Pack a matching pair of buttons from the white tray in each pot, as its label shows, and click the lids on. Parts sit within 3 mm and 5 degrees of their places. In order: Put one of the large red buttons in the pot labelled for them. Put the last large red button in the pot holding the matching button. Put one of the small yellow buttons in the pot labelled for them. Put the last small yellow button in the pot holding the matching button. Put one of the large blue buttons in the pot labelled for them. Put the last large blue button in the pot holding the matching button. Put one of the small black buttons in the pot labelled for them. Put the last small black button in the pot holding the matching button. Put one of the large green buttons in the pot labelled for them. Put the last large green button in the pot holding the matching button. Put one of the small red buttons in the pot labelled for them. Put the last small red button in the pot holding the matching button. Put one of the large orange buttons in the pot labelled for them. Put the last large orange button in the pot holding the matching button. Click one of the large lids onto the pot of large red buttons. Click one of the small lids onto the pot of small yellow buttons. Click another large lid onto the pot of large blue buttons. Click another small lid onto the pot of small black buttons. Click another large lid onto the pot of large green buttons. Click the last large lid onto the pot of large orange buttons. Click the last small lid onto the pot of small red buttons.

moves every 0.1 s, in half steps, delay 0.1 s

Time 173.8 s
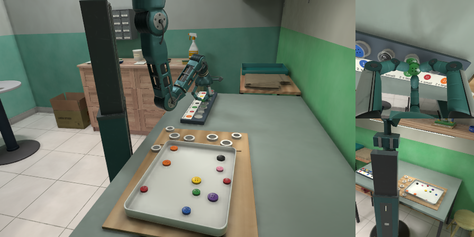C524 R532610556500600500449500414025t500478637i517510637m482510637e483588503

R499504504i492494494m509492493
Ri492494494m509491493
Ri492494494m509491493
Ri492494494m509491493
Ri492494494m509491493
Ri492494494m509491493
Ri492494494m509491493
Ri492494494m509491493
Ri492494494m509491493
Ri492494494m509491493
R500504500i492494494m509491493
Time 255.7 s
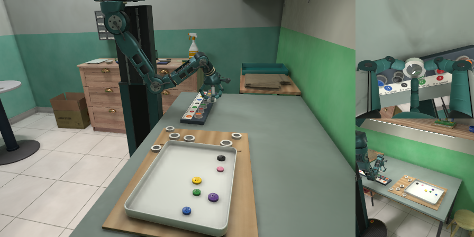C524 R543608556500600500413500451043t500469636i526515636m475514636e468580542

R511498607502490499500i493493496m507494496
R511500607502490499500i493493496m506494496
R511500607500490500500i494493496m506494496
R513500607500490500500i494493496m506494496
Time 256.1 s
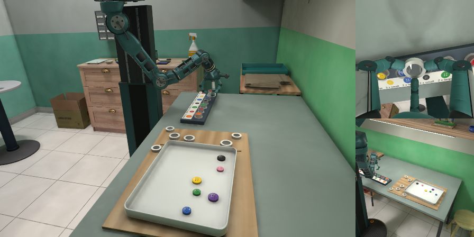C524 R546608580500600500417499445043t500469636i526515636m475514636e472576552

R512500609502490499500t500507497i494493496m506494496
R512498609502488499500i494493496m506494496
R512498603502488499500i494493496m506494496
R509500590502490499500i494493496m506494496
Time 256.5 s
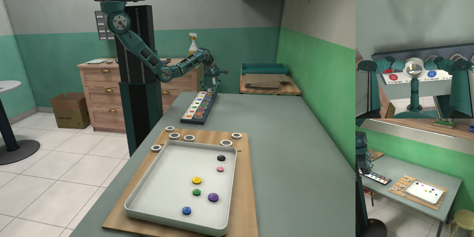C524 R549608606500600499422499437043t500469637i526515636m475514636e479568566

R505502554i494493496m506494496
Ri494493496m506494496
Ri494493496m506494496
Ri494493496m506494496
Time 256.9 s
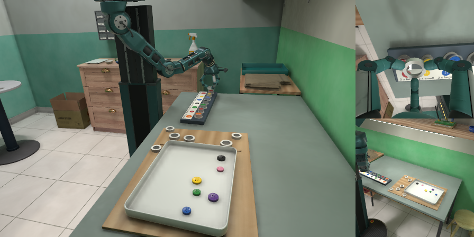C524 R550608613500600500424500435043t500469637i526515636m475514636e481565570

Ri494493496m506494496
R498500501t500507496i494493496m506494496
R500500503500498500500i494493496m506494496
R500500503500492500500i494493496m506494496
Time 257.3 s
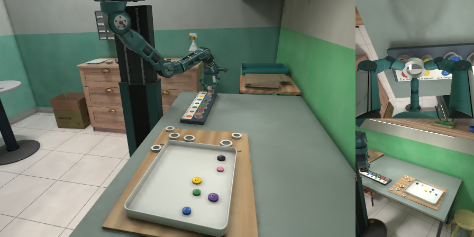C524 R550609613500600500424500435043t500469636i526515636m475514636e480565570

R501500502500484500500i494492496m506494496
R501500504500476500500i494492496m506494496
R501502510500470500500i494492496m506494496
R500502513500468500500i494492496m506494496
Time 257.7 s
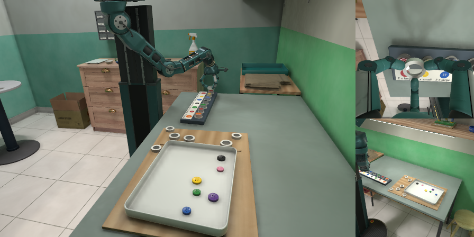C524 R550609614500600500434500425043t500469636i526515636m475514636e481565570

R502502514500468500500i494492496m506494496
R502504517500468500500i494492496m506494496
R503504519501468502500i494492496m506494496
R502504517501468502500i494492496m506494496
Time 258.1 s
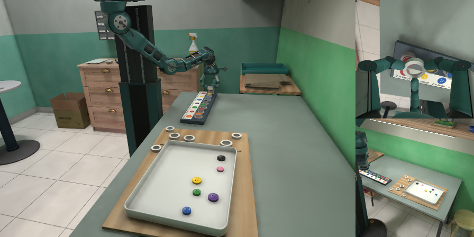C524 R550610618500600500454500411043t500469636i526515636m475514636e484562571

R500504513500470500500i494492496m505494496
R501502510500474500500i494492496m505494496
R501500507502478499500i495492496m505494496
R500500506500484500500i495492496m505494496
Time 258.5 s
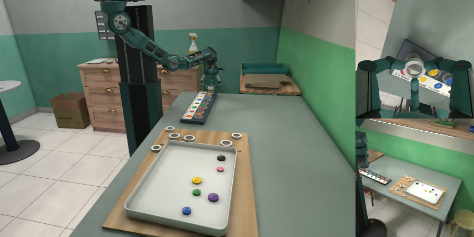C524 R551610621500600500474500404043t500469636i526515636m475514636e488557572

R500500503500492500500i495492496m505494496
R501500502i495492496m505494496
Ri495492497m505494497
Ri495492497m505494497
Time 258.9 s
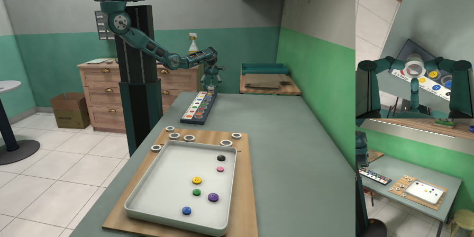C524 R551610621500600500479500402043t500469636i526515636m475515636e489556573

Ri495492497m505494497
Ri494492496m505494496
Ri494492496m505494496
Ri494492496m505494496
Ri494492496m505494496
Ri494492497m505494497
Ri494492497m505494497
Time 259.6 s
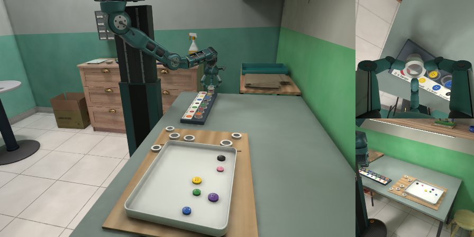C524 R551610621500600500479500402043t500469636i526515636m475515636e489556573

Ri494492497m505494497
R498506501i494492496m505494497
R498514501i494492496m505494497
R500520500i494492496m505494497
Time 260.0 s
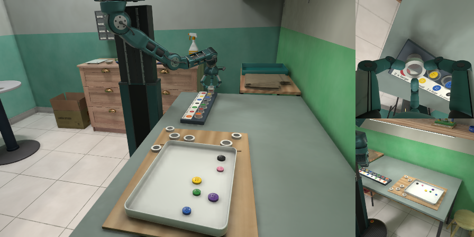C524 R551611621500600500479500402043t500469636i526515637m475515636e489556573

R500520500500498500500i494492496m505494497
R501514502i494492496m505494497
R500510500i494492496m505493497
Ri494492496m505493497
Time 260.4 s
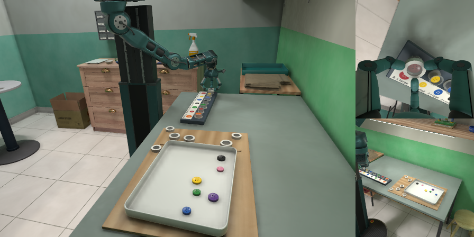C524 R551615621500600500480500402043t500469636i526515637m475515636e489555573

Ri494492496m505493497
Ri494492496m505493497
Ri494492496m505493497
R500502500498500501500i494492496m505493497
R501502502494500502500i494492496m505493497
R501504502488500505500i494492496m505493497
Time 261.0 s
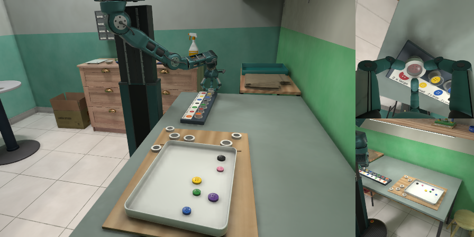C524 R551615621500600500480500402043t500469636i526515637m475515636e489555573

Ri494492496m505493497
Ri494492496m505493497
R500502500t500507497i494492496m505493497
Ri494492496m504493497
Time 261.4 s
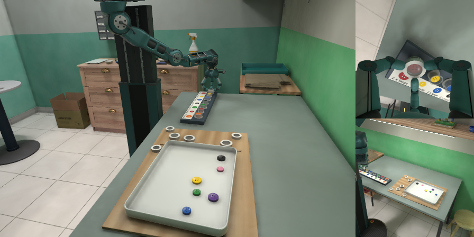C524 R551616621497600494480494402043t500469636i526515637m475515636e491551575

Ri494492495m504493497
Ri494492495m504493497
Rt500509496i492491494m506492496
R500506500t500511495i489488492m510490493
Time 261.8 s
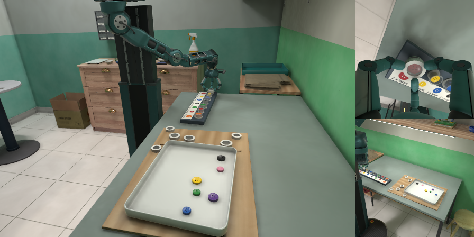C524 R551616621497600494480494402043t500469636i526515636m475515636e491551575

R500512500i488488492m511489493
R500516500t500512494i488488492m511489493
R500518500i488488491m511489493
R500520500i488488492m511489494
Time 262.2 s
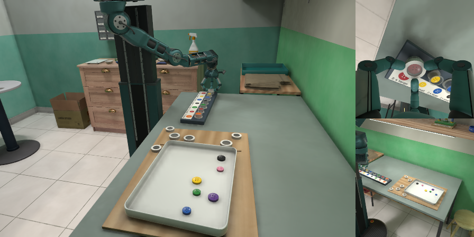C524 R551616621498600495480494402043t500470636i526515636m475515635e492550575

Rt500510495i488488492m511489494
Rm514492493
hold
R500518500
R500512500t500509496i487492493m513493494
R500506500t500508497i488493494m512493495
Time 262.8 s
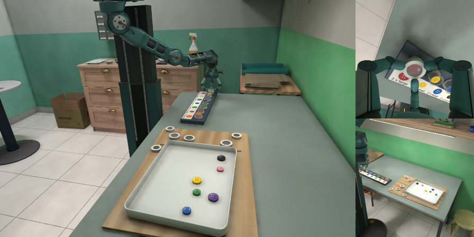C524 R551616621498600495480495402043t500469636i526515636m475515635e492550575

R500500500
R500496500m511494495
R500496500i489494494
Rt500507497
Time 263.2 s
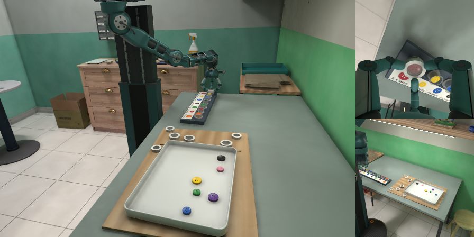C524 R551616621497600494480494402043t500469636i526515636m475515636e491551575

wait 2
R500498500t500504498i494497497m505497497
R500500500t500500499i499500500m501500500
Rt500499500i501500500m499500500
R500502500t500498500i502501500m498501500
Rt500498501i503502501m497501501
Rt500497502i503502502m497502503
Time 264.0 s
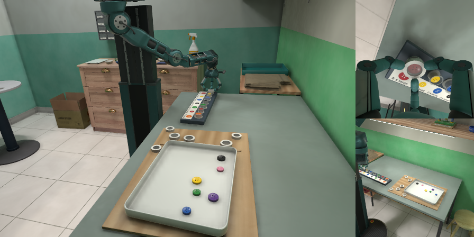C524 R551616621498600495480494402046t500468636i527516636m473515636e491551575

R500498500t500499500i501501500m499500500
R499490498t500501499
R496480493500502500500
R485474473500506500500
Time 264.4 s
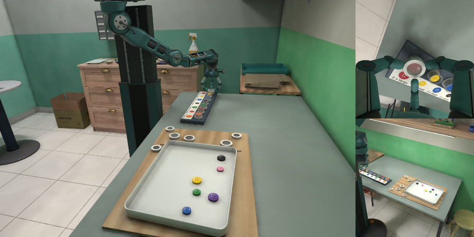C524 R551614621498600494480494402048t500467636i528516637m473516636e491551575

R474472448500510500500
R460482423502514499500
R451492407502518499500
R448500403500518500500
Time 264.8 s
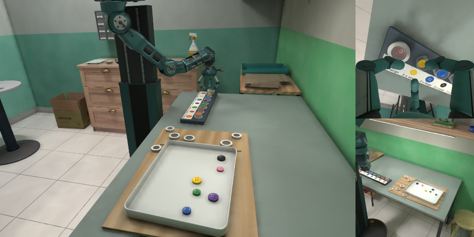C524 R544610609498600496471496404047t500468636i528516637m473516636e484563568

R448500403498518501500
R450502403498520501500
R450502403500520500500
R450502403500518500500
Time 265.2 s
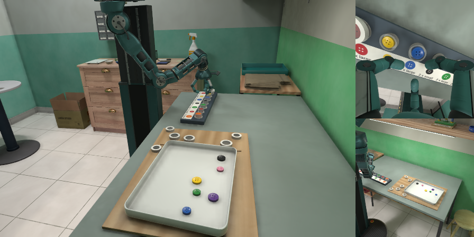C524 R533610587498600497458496409047t500468636i528516637m473516636e471577555

R449500401498518501500
R449500401498520501500
R450502403500520500500
R450502403500518500500
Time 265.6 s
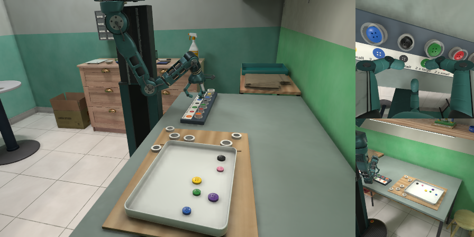C524 R522609566499600497445497416047t500468636i528516637m473516636e458584546

R450500403499518498500
R450500403497520500500
R450500403498522501500
R452500404500522500500
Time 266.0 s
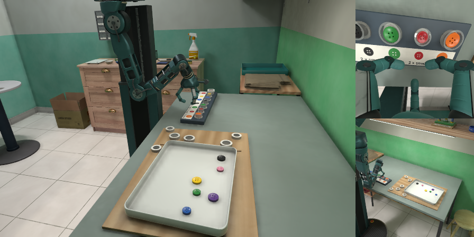C524 R511609545499600498434498425047t500468636i528516637m473516636e446587539

R452502404500520500500
R450502403500518500500
R450500403498518501500
R450500403498520501500
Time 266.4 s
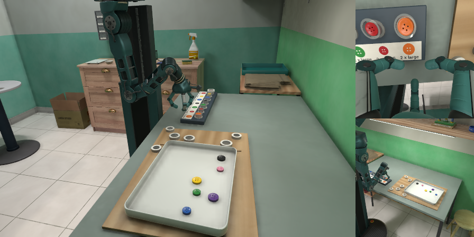C524 R500610524500600499423499436047t500468636i528516637m473516636e438588537

R452502404500520500500
R454506407500518500500
R458514415498518501500
R468526435498514501500
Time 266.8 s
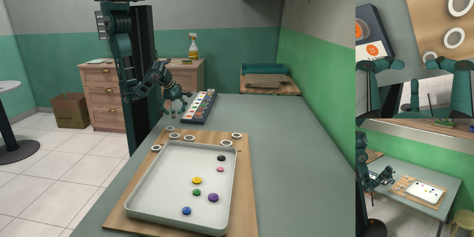C524 R490610504500600500415500448047t500468636i528516637m473516636e436588535

R479534457500510500500
R490530479500506500500
R496522493
R500512497498502501500
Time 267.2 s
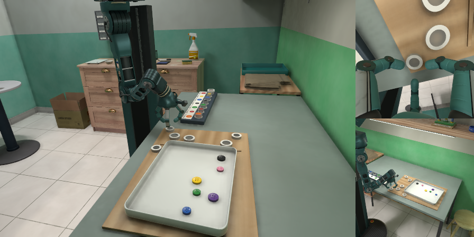C524 R486617496500600500411500454047t500468636i528516637m473516636e434589535

hold
hold
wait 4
R501506502
R504512502
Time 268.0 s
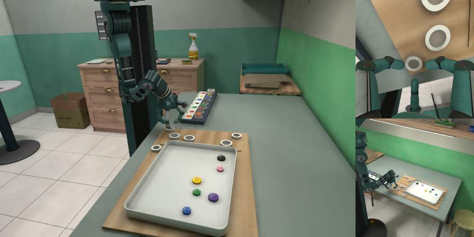C524 R486618496499600500411499455047t500468636i528516637m473516636e434589535

R504518502
R501524502
R500520500
R500514500
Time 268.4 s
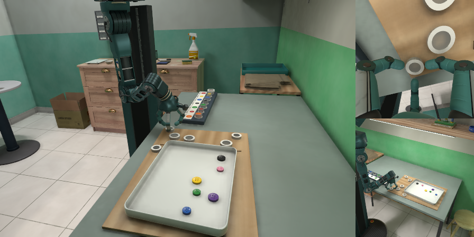C524 R486621496499600500411499454047t500468636i528516637m473516636e433589536

hold
hold
hold
Rt500504500i496498500m504498500
hold
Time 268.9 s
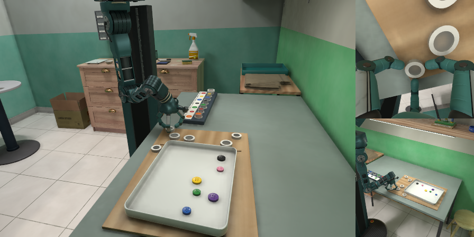C524 R486623496499600500411499455047t500468636i528516637m473516636e432589536

Ri496497500
Rt500504500i496497500m504498500
Rt500505500i496497500m504498500
Ri498499500m501499500
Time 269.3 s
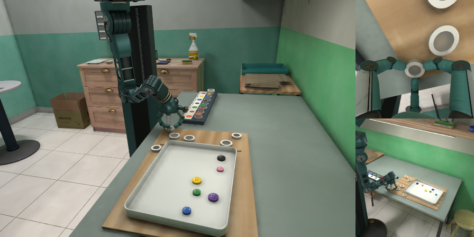C524 R486623496499600500411499455038t500472636i524514637m476514636e432589536

Rt500500499i497498498m502499499
Rt500502498i495497497m505497497
hold
Rt500504499i495497498m505497498
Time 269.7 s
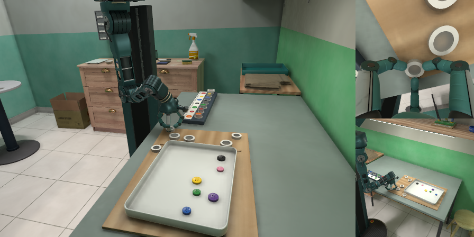C524 R486623496500600500411500455036t500473636i523513636m477513636e432589536

Rt500504498i494497497
Rt500505498m506496497
Ri493496496
R500500500t500506497i492495496m508495496
R500498500
R500492500t500507496i491494495m509495495
R500482500
R501464502
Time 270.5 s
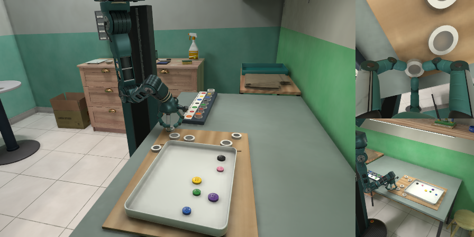C524 R486622496500600500411499455036t500473636i523513637m478513636e433589536

R502444506500498500500
R514440525500496500500
R533452559500494500500
R545472583500494500500
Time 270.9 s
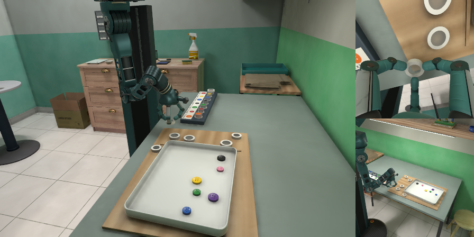C524 R488612499500600500412500453036t500473636i523513637m478513636e435588533

R551488593502494499500
R551498596502494499500
R551500596502494499500
R553500595502494499500
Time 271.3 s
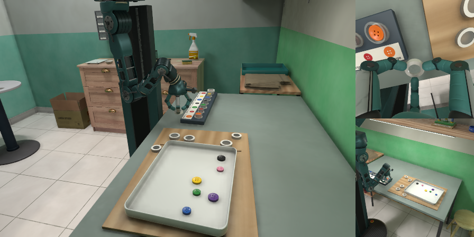C524 R498608518500600499414499449036t500473636i523513637m477513636e437589536

R553500595503494500500
R553502595503494500500
R553502595502494499500
R553500595502494499500
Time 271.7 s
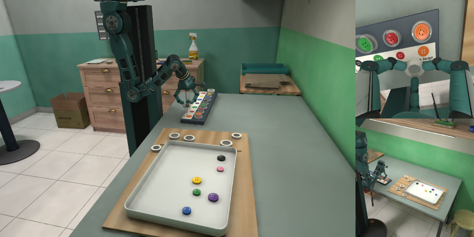C524 R510608538499600500416499445036t500473636i523513637m477513636e442588538

R551500593502494499500
R551500593502494499500
R551500593502494499500
R553500595499494498500
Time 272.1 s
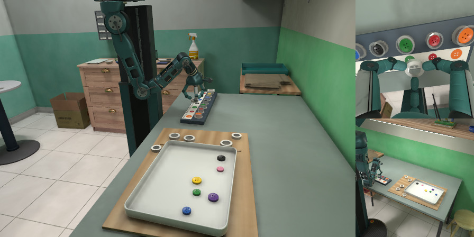C524 R522608562499600500419499441036t500473636i523513637m477513636e454585545

R551500596499494498500
R551498596502494499500
R551498593502494499500
R549500590502494499500
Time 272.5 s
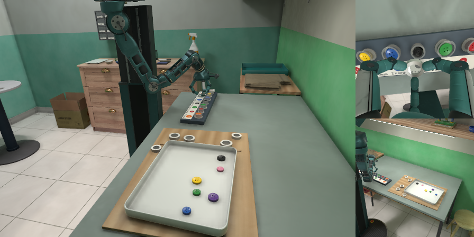C524 R534608583499600499422499438036t500473636i523513637m477513636e466579554

R548500586502494499500
R543502577502494499500
R534506561502494499500
R524508543
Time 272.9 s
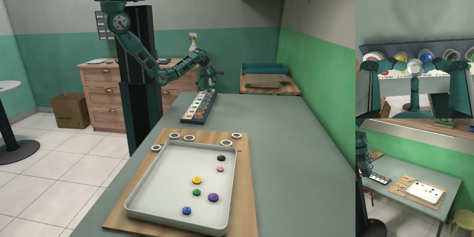C524 R542609599499600499424499434036t500473636i523513637m477513636e473574561

R514508522502498499500
R506508510
hold
hold
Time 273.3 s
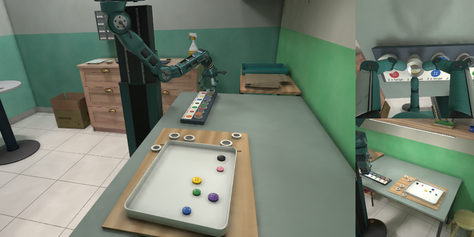C524 R546610605499600500426499433036t500473636i523513637m477513636e477570565

hold
hold
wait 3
R500506500
R500512500
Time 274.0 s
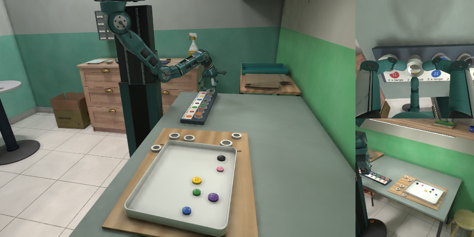C524 R546611605500600500426500433036t500473636i523513637m477513636e476571565

R499516498
R499518498
R499514498
R500508500
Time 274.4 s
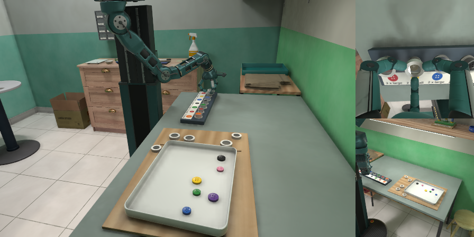C524 R546614605500600500426500433036t500473636i523513637m477513636e476571564

R500504500
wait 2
R500506500t500510495i487491493m513491492
R500512500t500511494i486490491m514490490
R500518500t500512494i485490491m515490490
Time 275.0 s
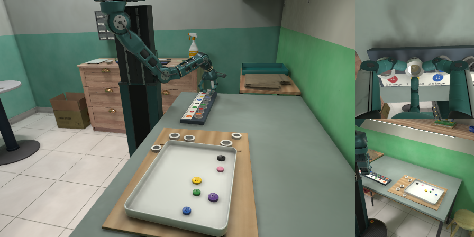C524 R546615605500600500426500433036t500473636i523513636m477513636e476571564

R500522500i485490491m515490490
R500522500i485490492m515490491
Ri484491491
hold
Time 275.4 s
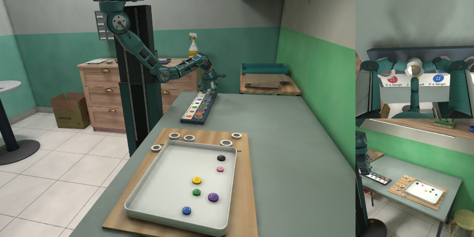C524 R546616605501600500426501433036t500473636i523513636m477513636e475571564

hold
R500516500t500511495i485492492m514492492
R500508500t500510495i486492492m513492493
R500502500
R500496500t500509495i487493493m512493493
R500494500
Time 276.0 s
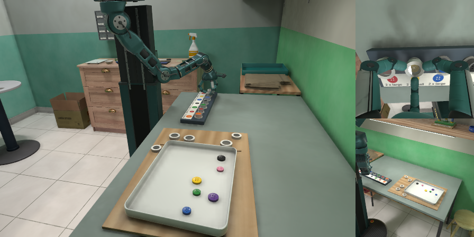C524 R546615605500600500426500433036t500473636i523513636m477513636e475571564

Rt500509496i488493493
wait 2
R500498500t500504498i494496497m506497497
R500500500t500500499i500500499m500500499
Rt500499500i501500500m499501500
Rt500498500i502501500m498501500
Rt500497500i503501500m497501500
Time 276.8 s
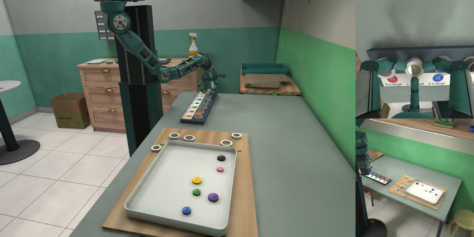C524 R546615605500600500426500433037t500473637i523513637m477513637e475571564

Rt500494502i506504502m494503502
Rt500494503i507504504m493504504
hold
hold
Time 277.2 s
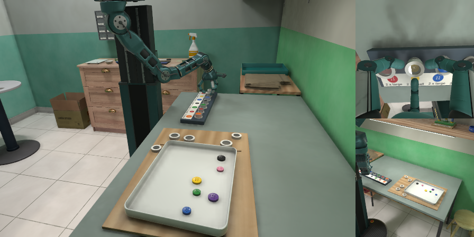C524 R546615605500600500426500433050t500466639i529517639m471517639e476571564

R499490498
R498480494
R489472475500502500500
R478470450
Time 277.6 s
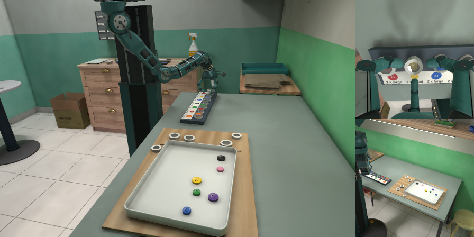C524 R546612604500600500426500433054t500465640i531518641m469518641e476571564

R469478424500504500500
R461490406500506500500
R457498402500506500500
R457502402498506501500
